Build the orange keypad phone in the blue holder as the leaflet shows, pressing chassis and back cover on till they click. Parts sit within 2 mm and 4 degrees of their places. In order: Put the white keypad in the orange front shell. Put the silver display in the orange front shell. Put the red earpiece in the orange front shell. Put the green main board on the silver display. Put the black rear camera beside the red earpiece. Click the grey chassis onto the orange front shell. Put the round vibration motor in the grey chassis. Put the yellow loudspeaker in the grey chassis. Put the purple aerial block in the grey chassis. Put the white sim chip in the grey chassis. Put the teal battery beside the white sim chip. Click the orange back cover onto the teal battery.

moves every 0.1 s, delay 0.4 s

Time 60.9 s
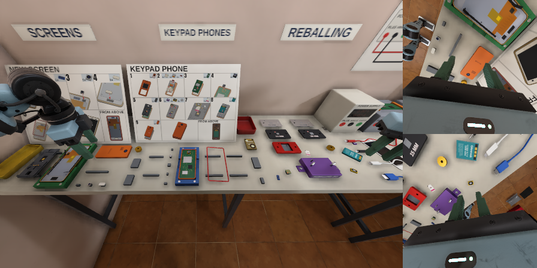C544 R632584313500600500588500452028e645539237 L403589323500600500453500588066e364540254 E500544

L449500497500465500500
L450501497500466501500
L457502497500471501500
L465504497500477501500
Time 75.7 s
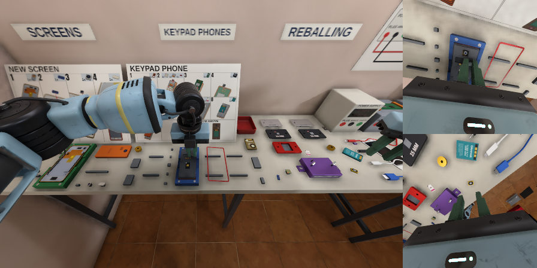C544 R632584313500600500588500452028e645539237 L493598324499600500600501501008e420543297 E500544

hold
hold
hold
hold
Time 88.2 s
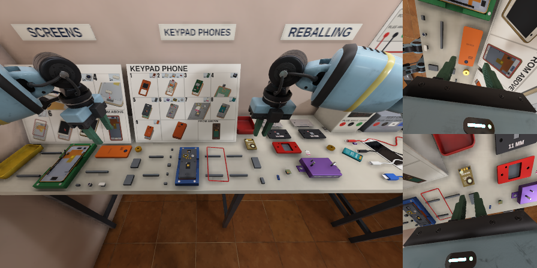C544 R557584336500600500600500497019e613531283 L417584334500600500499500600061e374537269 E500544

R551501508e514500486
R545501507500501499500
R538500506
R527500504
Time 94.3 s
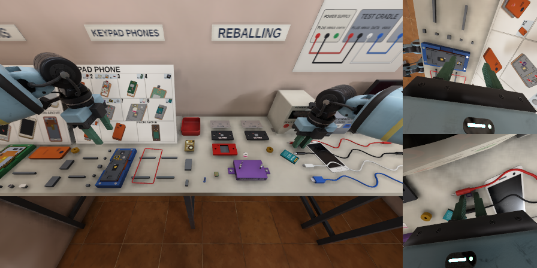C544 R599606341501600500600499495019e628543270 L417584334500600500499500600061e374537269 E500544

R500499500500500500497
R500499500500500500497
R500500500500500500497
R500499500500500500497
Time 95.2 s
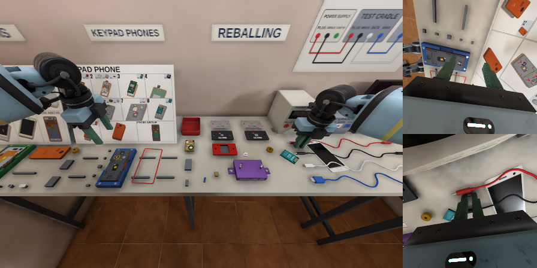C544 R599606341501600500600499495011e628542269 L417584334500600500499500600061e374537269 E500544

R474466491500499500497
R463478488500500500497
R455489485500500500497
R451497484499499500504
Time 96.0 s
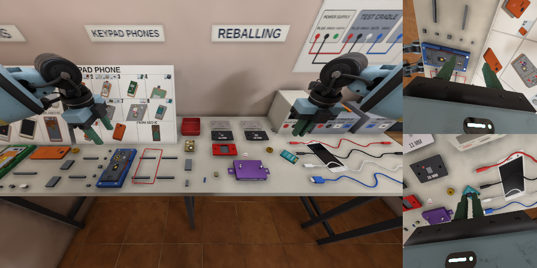C544 R580584334501600501600499496011e625534273 L417584334500600500499500600061e374538270 E500544

R450499484
R450500483
R449500483500499501500
R449500484e470495518
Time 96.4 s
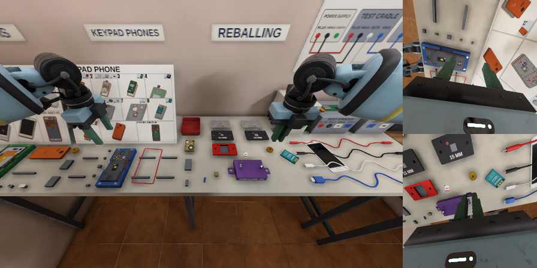C544 R558584327501600500600499497011e617530279 L417584334500600500499500600061e374537269 E500544

R450501484e465493518
R450500483e463494517
R450500483500499500500e461497516
R449500483e458495514
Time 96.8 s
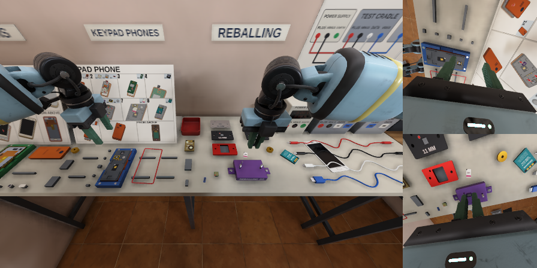C544 R536584319501600501600499498011e605529288 L417584334500600500499500600061e374537269 E500544

R450500484499499501500
R450499484
R451500484
R456500485
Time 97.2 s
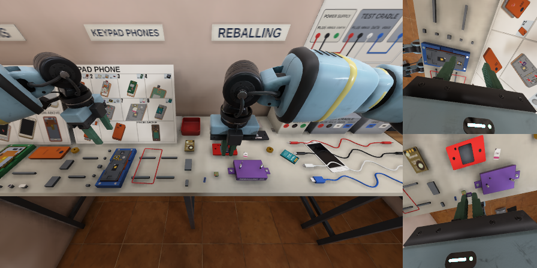C544 R515584312501600501600499499011e587527295 L417584334500600500499500600061e374537269 E500544

R463500487500499500500
R474500491
R485500495
R493500498
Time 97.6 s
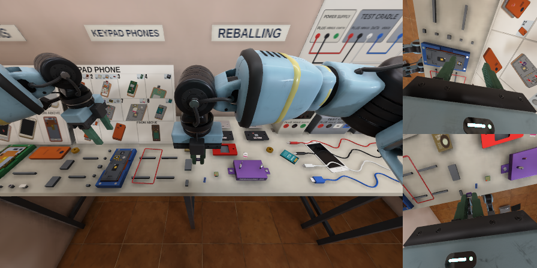C544 R493584305501600500600499500011e568526298 L417584334500600500499500600061e374537269 E500544

hold
hold
hold
B500502500
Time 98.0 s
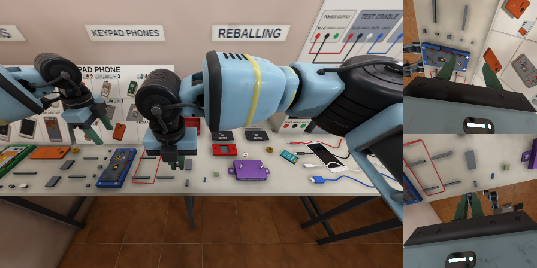C544 R483584302501600500600499501011e560527298 L417584334500600500499500600061e374537269 E500544

B500505500
B500510500
B499515500
B499520500
B499524500
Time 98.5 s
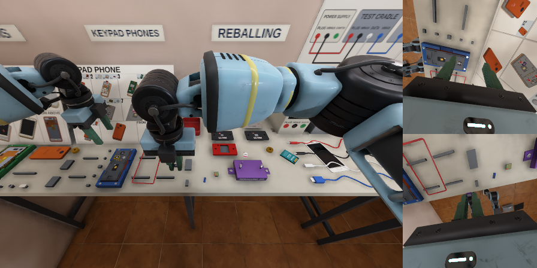C544 R483584301501600500600499501011e559527298 L417584334500600500499500600061e374537269 E500544

B499527500
B499530500
B499533500
B499536500
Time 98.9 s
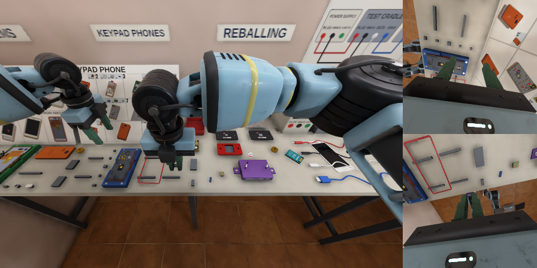C544 R483584301501600500600499501011e559527298 L417584334500600500499500600061e373537269 E500544

B499537500
B499537499
B499537499
B499535500
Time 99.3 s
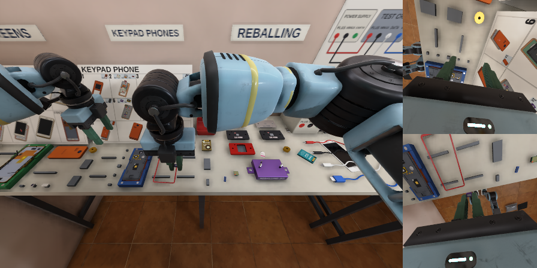C544 R483584301501600500600499501011e558527298 L417584334500600500499500600061e372537269 E500544

B499533500
B499531500
B499528500
B500524500
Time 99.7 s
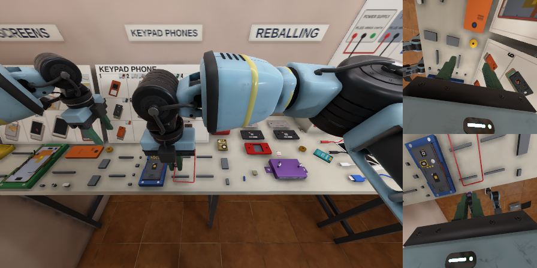C544 R483584301501600500600499501011e558527298 L417584334500600500499500600061e373537269 E500544

B500520500
B499516500
B499511500
B500506500
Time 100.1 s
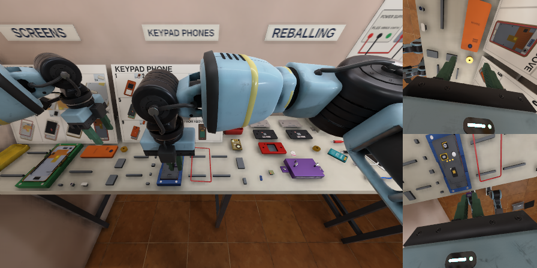C544 R483584301501600500600499501011e559527298 L417584334500600500499500600061e374537270 E500544

hold
hold
hold
hold
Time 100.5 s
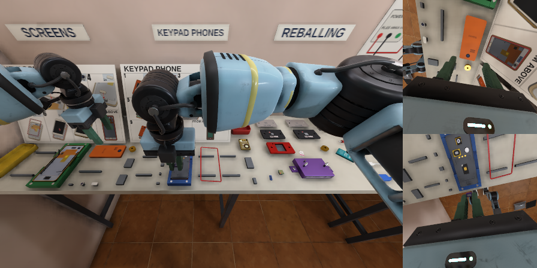C544 R483584302501600500600499501011e560527298 L417584334500600500499500600061e375537270 E500544

hold
hold
hold
R501507502
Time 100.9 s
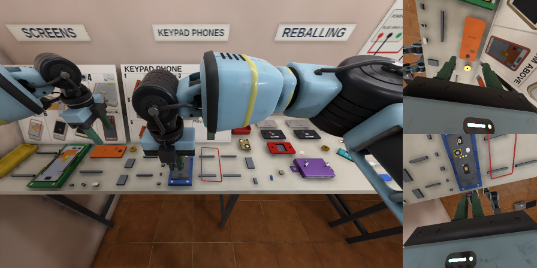C544 R483584301501600500600499501011e560527298 L417584334500600500499500600061e374537269 E500544

R502516504
R502524505
R501529503
R500527501
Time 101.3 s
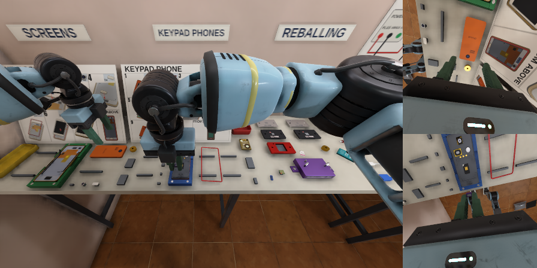C544 R483585302501600500600499501011e560527298 L417584334500600500499500600061e374537269 E500544

R499519500
R500510500
hold
hold
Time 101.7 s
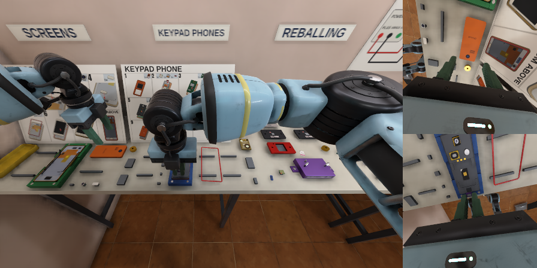C544 R484596303501600500600499501011e560534299 L417584334500600500499500600061e374537269 E500544

hold
hold
hold
hold
R500502499
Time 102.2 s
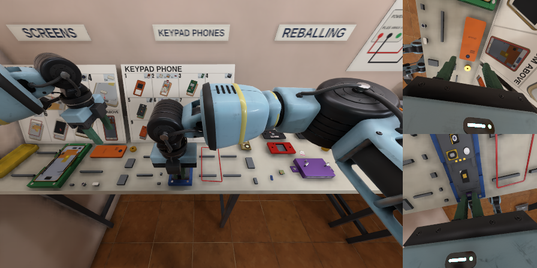C544 R484599303501600500600499501011e560535299 L417584334500600500499500600061e374537269 E500544

R499504499
R499504499
R500504500
hold
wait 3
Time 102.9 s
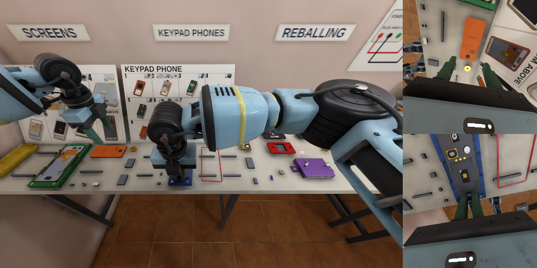C544 R484600303501600500600499501011e560536299 L417584334500600500499500600061e374537269 E500544

hold
R501501499
R501501499500500500500
hold
R501502499
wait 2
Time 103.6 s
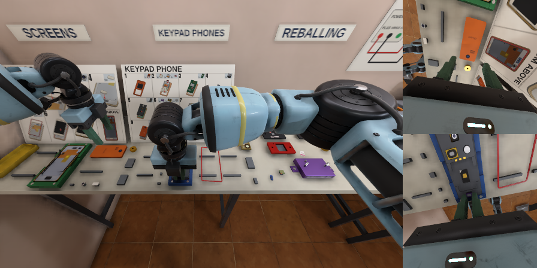C544 R484600303500600500600500501011e560536299 L417584334500600500499500600061e374537269 E500544

hold
hold
hold
R501501501500500500500
R501501502
hold
R501501501
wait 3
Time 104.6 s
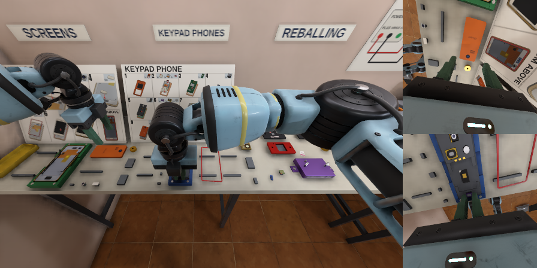C544 R484600303500600500600500501011e561536299 L417584334500600500499500600061e374537269 E500544

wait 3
R500500500500500500510
R500500500500500500505
hold
hold
R500498500
R500491500
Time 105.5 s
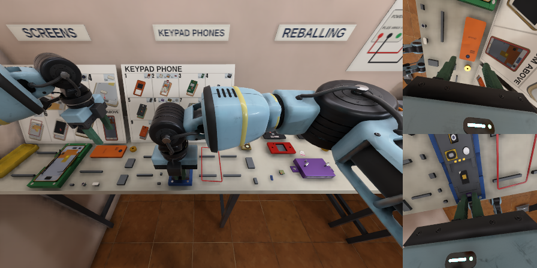C544 R484601303500600500600500501019e561536299 L417584334500600500499500600061e374537269 E500544

R501483500500501500519
R508477501500504500500
R517475504500507500500
R530483508500513500500e529488498
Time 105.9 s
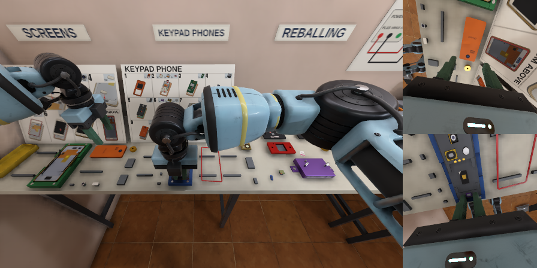C544 R484600303500600500600500501016e561535299 L417584334500600500499500600061e374537269 E500544

R540493511500519500500e537492496
R549498512500523500500e547496493
R553500513499524500500e549497490
R553500513499524500500
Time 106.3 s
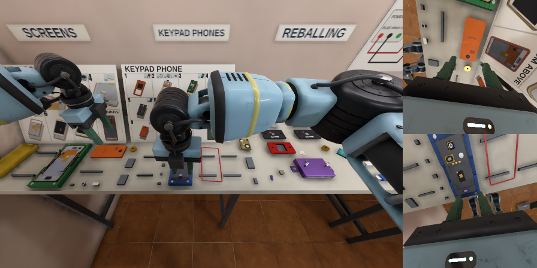C544 R489590304500600501600500493035e569530299 L417584334500600500499500600061e374537269 E500544

R553500513500524500500
R554501513500525499500
R554500514500525500500
R554500514500525500500
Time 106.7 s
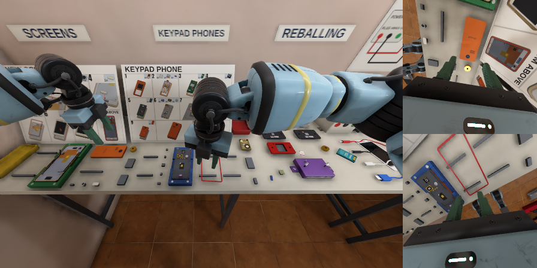C544 R510590310500600500592500460035e589529295 L417584334500600500499500600061e374537269 E500544

R554500513499525500500e537500476
R553500513499524499500
R553500513500524499500
R554500513500525500500
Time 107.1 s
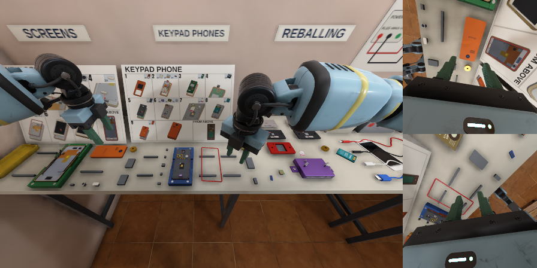C544 R534590316499600501570501429035e608530286 L417584334500600500499500600061e374538269 E500544

R554500513500525500500
R553500514500525500500e521503478
R553500513500524500500e517500480
R553500513500524499500
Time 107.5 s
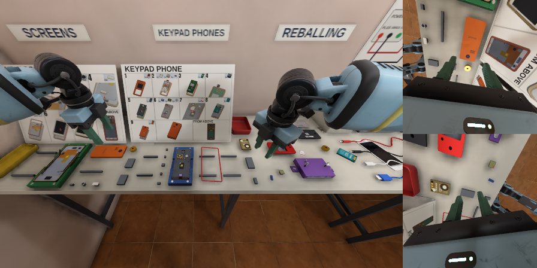C544 R557589322500600500539500408035e622531275 L417584334500600500499500600061e374537269 E500544

R552501513500524499500
R544503511500521500500
R535507508500516500500
R522517506500510500500
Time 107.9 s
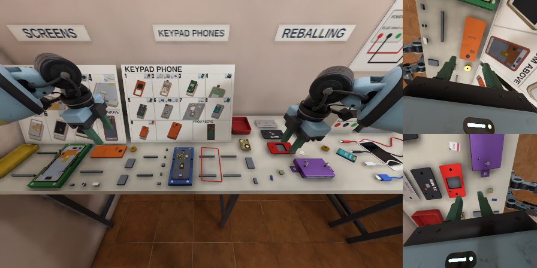C544 R580589327500600500503500400035e630532266 L417584334500600500499500600061e374537269 E500544

R511527503500505499500
R504527501
R501521500
R500512500501500500500
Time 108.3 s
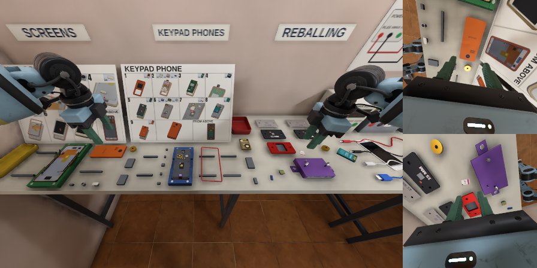C544 R598591332500600500475500403035e633535263 L417584334500600500499500600061e374537269 E500544

hold
hold
hold
hold
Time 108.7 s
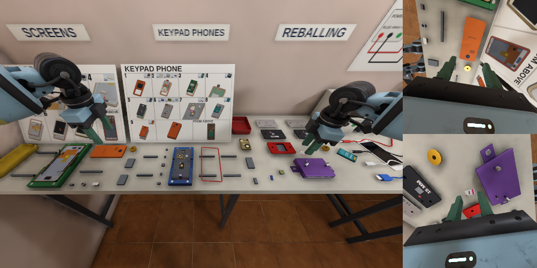C544 R600602332500600500472500404035e633539263 L417584334500600500499500600061e374537269 E500544

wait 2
R499506501500500500497
R499512501500500500497e498499503
R500512500e499499501
R500508500e499501502
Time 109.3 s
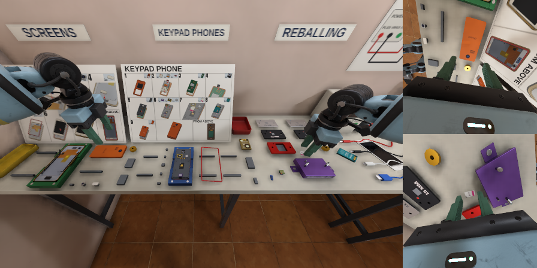C544 R600602332500600500472500404035e633539263 L417584334500600500499500600061e374537269 E500544

R500505499e500504501
R500501499500500499494e500501500
hold
R500501501500499500500
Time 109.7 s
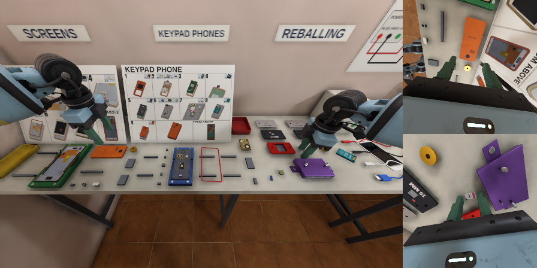C544 R599607333500600500472500404032e633539264 L417585334500600500499500600061e374538270 E500544

R501502500500493500500
R501501500500485500500
R501501500500480500500
R501501500500477500500
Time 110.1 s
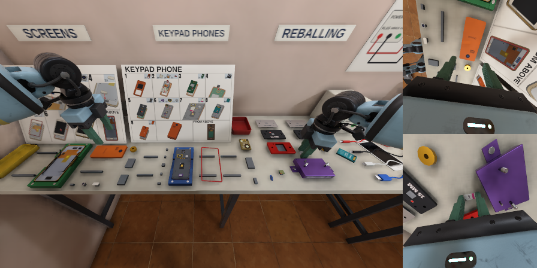C544 R599607332501600500473500404026e633539264 L417584334500600500499500600061e374538269 E500544

R501501500500473499500
R501501500500471499500
R501501500500470500500
R502501500500469500500
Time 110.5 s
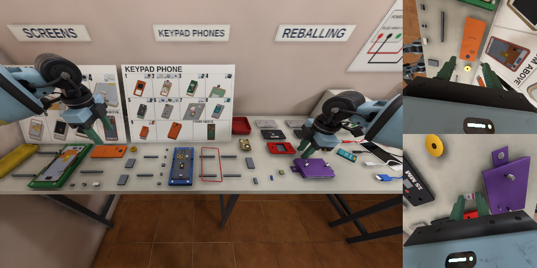C544 R599607333500600500500500400026e633540264 L417584334500600500499500600061e374538270 E500544

R502501500500469499500e500498500
R501501500500468499500
R500501500500469500500
R501501500500471500500
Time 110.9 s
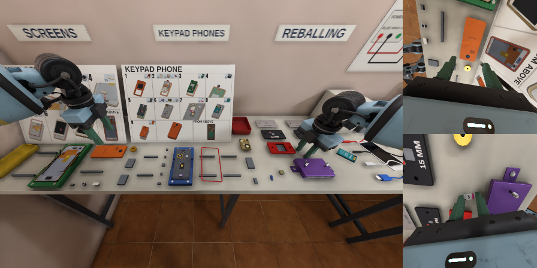C544 R599607333500600500543500410026e633541264 L417584334500600500499500600061e374537270 E500544

R501501501500473500500
R500501501500475500500
R500501501500478500500
R501501500500482500500
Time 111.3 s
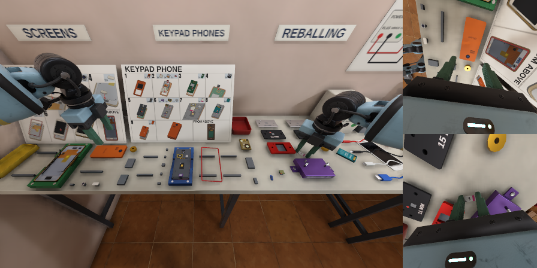C544 R599607332501600500579499438026e633540264 L417584334500600500499500600061e374537270 E500544

R507501498500490500500
R514501496e505496492
R520501494e507497489
R523501493
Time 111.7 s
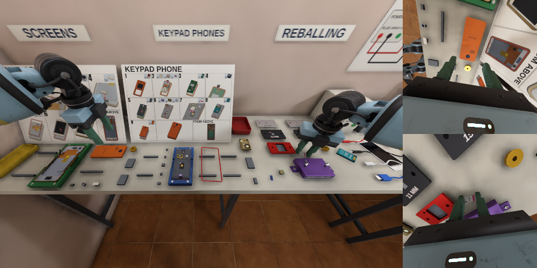C544 R600607332500600500594499467026e633541264 L417584334500600500499500600061e374537269 E500544

R525501491500500499500
R526501492
R526501492
R525501492500500500500
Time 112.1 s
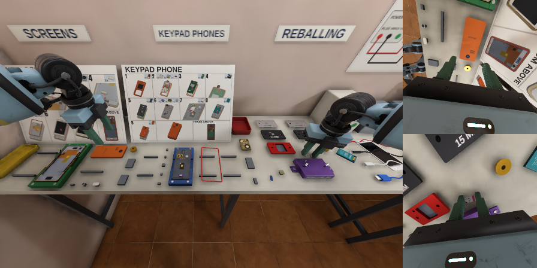C544 R607607330500600500595500470026e636540259 L417585334500600500499500600061e374538270 E500544

R522501493
R517501495500501500500
R509501498500507499500
R503501499500514499500
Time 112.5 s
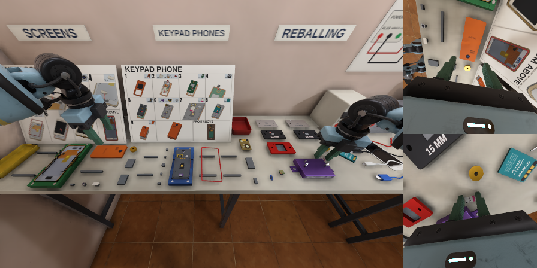C544 R618607327500600500595500470026e639541253 L417584334500600500499500600061e374538269 E500544

R500501500500519500500
R500501501500523500500
R500501501500526500500
R500501501501528500500
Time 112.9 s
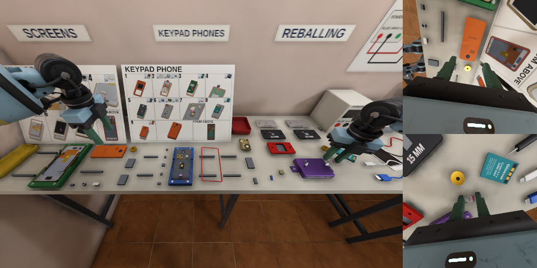C544 R623607325501600500592499460026e640542251 L417584334500600500499500600061e374538270 E500544

R500501501501529500500e500497501
R500501500500529500500
R499501499500529501500
R499501500500528501500
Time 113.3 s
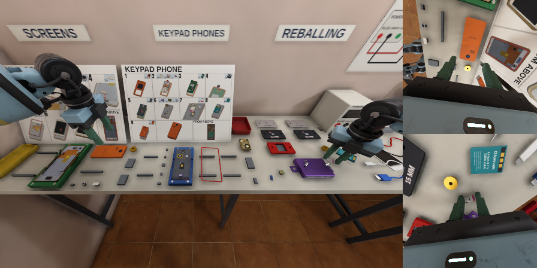C544 R623607325501600500571499429026e640542251 L417584334500600500499500600061e374538270 E500544

R499501500500527500500
R499501500500524500500
R499501500501521500500
R499501499501517500500
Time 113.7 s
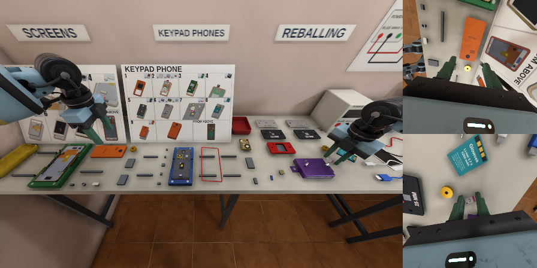C544 R623607325501600500535500406026e640541251 L417584334500600500499500600061e374537270 E500544

R499501494500510501500
R499501488
R499501481500500500500
R500501477
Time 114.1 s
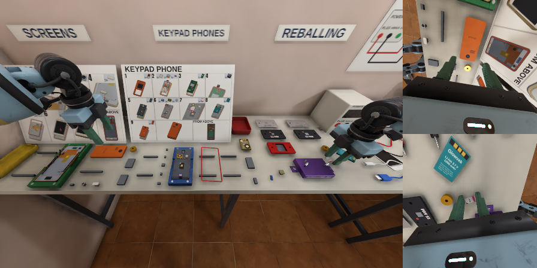C544 R623607325501600500503500400026e640542250 L417584334500600500499500600061e374537270 E500544

R501501475
R501501474
R500501473
R500502473
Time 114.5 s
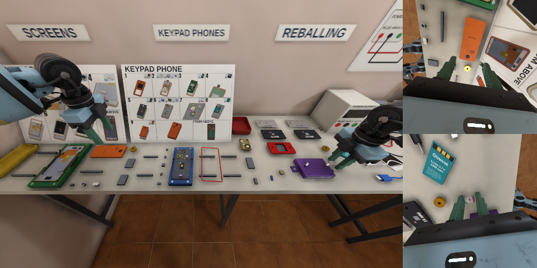C544 R622607318501600500500500400026e643542244 L417584334500600500499500600061e374537269 E500544

R500501475
R500502476
R501502480
R501502484
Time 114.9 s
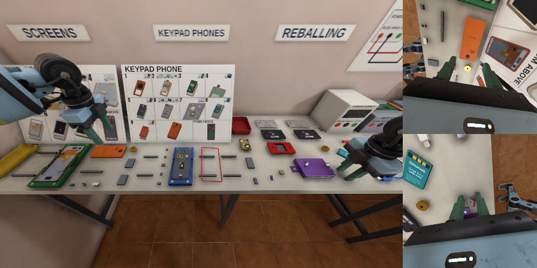C544 R623607307501600501501501400026e646544233 L417584334500600500499500600061e374537269 E500544

R500502491
R500502497499500500504
hold
hold
